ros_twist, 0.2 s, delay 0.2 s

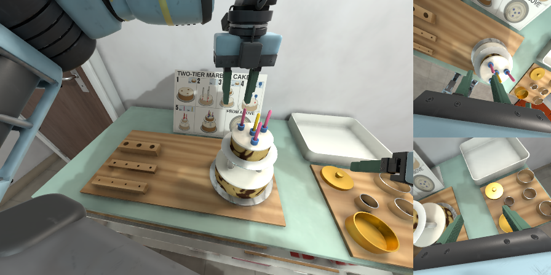R 477 -266 226, 60 0 -80, -1 -100 -1, 88. L 514 62 321, 0 0 -100, 39 -92 0, 40. Base. Head 20 43. Camera 207 27 473, 69 25 -68, 34 -94 0

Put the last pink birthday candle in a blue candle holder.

right_twist: {linear: {x: 0.000, y: 0.000, z: 0.000}, angular: {x: 0.00, y: 0.00, z: 0.00}}
right_gripper: {position: 0.088}
left_twist: {linear: {x: -0.079, y: 0.119, z: 0.002}, angular: {x: 0.00, y: 0.00, z: 0.00}}
left_gripper: {position: 0.040}
cmd_vel: {linear: {x: 0.000, y: 0.000}, angular: {z: 0.00}}
head: {pan: 0.00, tilt: 0.00}
